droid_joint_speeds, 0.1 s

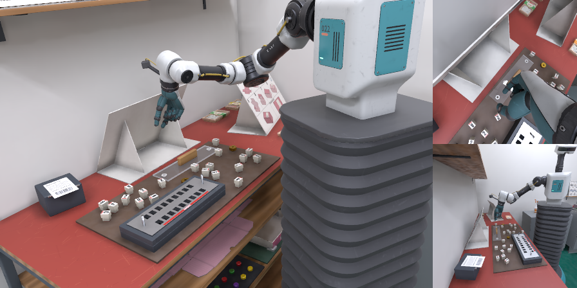R joints 0 55 114 40 -106 160, 391 -492 206, 53 11 -84, -63 -62 -48, 15, tips 16 26 124, 15 69 125, 6 43 74, -10 40 66, -22 39 59. Torso joints 444. Base. Camera 645 700 637, -33 -86 -40, -92 39 -7

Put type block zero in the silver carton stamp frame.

[0.01, -1.12, 0.16, -1.84, -0.42, -0.46, 0.82, 0.000, 0.000, 0.000, 0.000, 0.000, 0.000, 0.000, 0.000, 0.000, 0.000, 0.000, 0.000, 0.000, 0.000, 0.000, 0.000, 0.000, 0.000, 0.00]
